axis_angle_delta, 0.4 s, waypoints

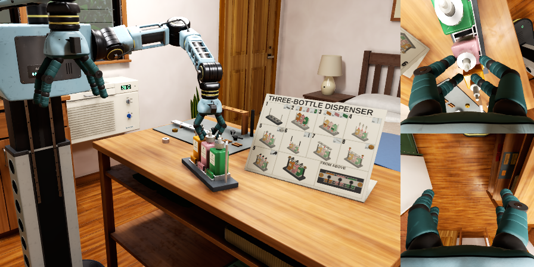R 555 -125 383, 0 0 -100, 0 100 0, 112, tips 19 -66 131, 19 66 131, -19 66 131, -19 -66 131. L 420 415 144, 0 -1 -100, -57 -82 0, 40, tips 19 28 131, 19 -28 131, -19 -15 128, -19 15 128. Base. Camera 1315 -444 548, -70 64 -31, 67 74 1

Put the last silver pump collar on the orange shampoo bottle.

right position: 0.0 -0.1 0.0; rotation: 0.63 -0.78 0.04 0.1
left position: -0.1 0.0 0.1; gripper: 4.2; thumb: -0.1 0.1 0.0; index: 0.0 -0.2 0.0; middle: 0.0 -1.3 0.3; ring: 0.0 1.4 0.3
base: 0.0 0.0 0.0
